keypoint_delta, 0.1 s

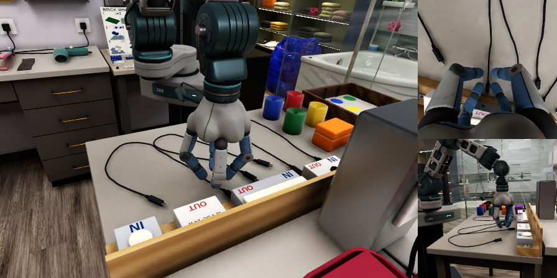R 29 319 393, 0 100 0, 100 0 5, 29, tips 0 -24 157, 24 0 157, 0 24 157, -25 0 158. Base. Camera 360, 3 53 85, 100 -5 0

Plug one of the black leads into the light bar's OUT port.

R502513500496500502505500498t500499500i501500500m500500500r500500500 B500500500
